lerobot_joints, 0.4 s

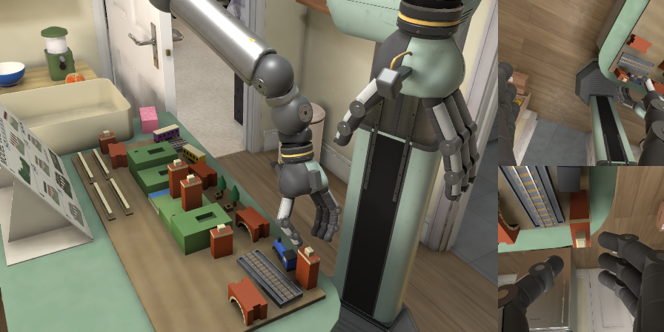R joints 80 17 -113 107 -44 -23 12, 427 69 134, 14 37 -92, -93 37 0, 35, tips 0 -27 145, 23 26 147, 0 25 147, -23 25 147. L joints 134 32 -132 95 -72 34 -126, 563 255 444, 0 0 -100, 0 -100 0, 126, tips 0 76 145, 23 -74 147, 0 -74 147, -23 -74 147. Torso joints 886. Base. Camera 1055 432 729, -66 -54 -53, -65 76 2
{"right_j1.pos": 80.0, "right_j2.pos": 16.8, "right_j3.pos": -113.1, "right_j4.pos": 107.0, "right_j5.pos": -43.9, "right_j6.pos": -23.4, "right_j7.pos": 12.3, "right_grip.pos": 28, "right_thumb_x.pos": 0.0, "right_thumb_y.pos": -27.3, "right_thumb_z.pos": 144.8, "right_index_x.pos": 23.0, "right_index_y.pos": 25.6, "right_index_z.pos": 146.8, "right_middle_x.pos": 0.0, "right_middle_y.pos": 25.5, "right_middle_z.pos": 146.5, "right_ring_x.pos": -23.0, "right_ring_y.pos": 25.2, "right_ring_z.pos": 146.6, "left_j1.pos": 133.7, "left_j2.pos": 32.3, "left_j3.pos": -131.6, "left_j4.pos": 94.8, "left_j5.pos": -72.1, "left_j6.pos": 34.2, "left_j7.pos": -125.5, "left_grip.pos": 100, "left_thumb_x.pos": 0.0, "left_thumb_y.pos": 75.7, "left_thumb_z.pos": 144.9, "left_index_x.pos": 23.0, "left_index_y.pos": -74.1, "left_index_z.pos": 146.5, "left_middle_x.pos": 0.0, "left_middle_y.pos": -74.1, "left_middle_z.pos": 146.5, "left_ring_x.pos": -23.0, "left_ring_y.pos": -74.1, "left_ring_z.pos": 146.5, "t1.pos": 885.5, "forward.pos": 0.0, "left.pos": 0.0, "turn_left.pos": 0.0}

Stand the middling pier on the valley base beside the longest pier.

{"right_j1.pos": 77.5, "right_j2.pos": 15.7, "right_j3.pos": -115.6, "right_j4.pos": 103.4, "right_j5.pos": -39.9, "right_j6.pos": -24.0, "right_j7.pos": 9.1, "right_grip.pos": 28, "right_thumb_x.pos": 0.0, "right_thumb_y.pos": -28.3, "right_thumb_z.pos": 144.7, "right_index_x.pos": 23.0, "right_index_y.pos": 26.2, "right_index_z.pos": 146.7, "right_middle_x.pos": 0.0, "right_middle_y.pos": 25.3, "right_middle_z.pos": 146.5, "right_ring_x.pos": -23.0, "right_ring_y.pos": 24.9, "right_ring_z.pos": 146.5, "left_j1.pos": 133.7, "left_j2.pos": 32.3, "left_j3.pos": -131.7, "left_j4.pos": 94.8, "left_j5.pos": -72.1, "left_j6.pos": 34.2, "left_j7.pos": -125.6, "left_grip.pos": 100, "left_thumb_x.pos": 0.0, "left_thumb_y.pos": 75.8, "left_thumb_z.pos": 144.9, "left_index_x.pos": 23.0, "left_index_y.pos": -74.1, "left_index_z.pos": 146.5, "left_middle_x.pos": 0.0, "left_middle_y.pos": -74.1, "left_middle_z.pos": 146.5, "left_ring_x.pos": -23.0, "left_ring_y.pos": -74.1, "left_ring_z.pos": 146.5, "t1.pos": 885.4, "forward.pos": 0.2, "left.pos": -0.1, "turn_left.pos": 0.0}
